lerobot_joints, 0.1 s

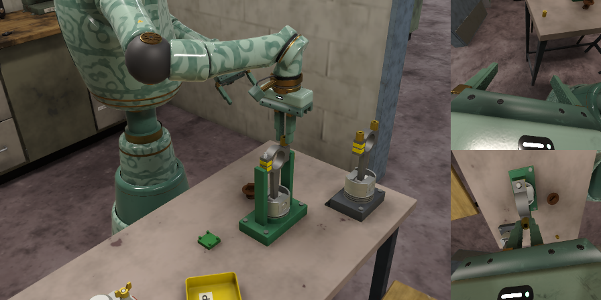R joints 45 71 -52 101 107 -104 11, 403 -430 1034, 0 -1 -100, -74 67 -1, 15. L joints -7 43 -32 103 84 -28 118, 346 169 875, 47 -67 -57, -87 -44 -20, 110. Torso joints 468. Base. Camera 256 -1341 1555, 1 86 -52, 100 -3 -4
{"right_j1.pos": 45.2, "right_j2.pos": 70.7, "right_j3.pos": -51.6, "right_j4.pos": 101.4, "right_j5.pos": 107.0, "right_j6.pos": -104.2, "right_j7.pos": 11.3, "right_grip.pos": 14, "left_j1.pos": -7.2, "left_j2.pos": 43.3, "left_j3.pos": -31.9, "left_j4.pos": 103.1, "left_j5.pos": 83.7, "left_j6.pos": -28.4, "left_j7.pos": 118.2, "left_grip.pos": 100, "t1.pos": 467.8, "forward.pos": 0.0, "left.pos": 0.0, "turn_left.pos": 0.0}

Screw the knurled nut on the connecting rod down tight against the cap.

{"right_j1.pos": 46.6, "right_j2.pos": 71.1, "right_j3.pos": -53.5, "right_j4.pos": 101.3, "right_j5.pos": 107.3, "right_j6.pos": -103.6, "right_j7.pos": 37.7, "right_grip.pos": 0, "left_j1.pos": -7.2, "left_j2.pos": 43.3, "left_j3.pos": -31.9, "left_j4.pos": 103.1, "left_j5.pos": 83.7, "left_j6.pos": -28.4, "left_j7.pos": 118.2, "left_grip.pos": 100, "t1.pos": 467.8, "forward.pos": 0.0, "left.pos": 0.0, "turn_left.pos": 0.0}
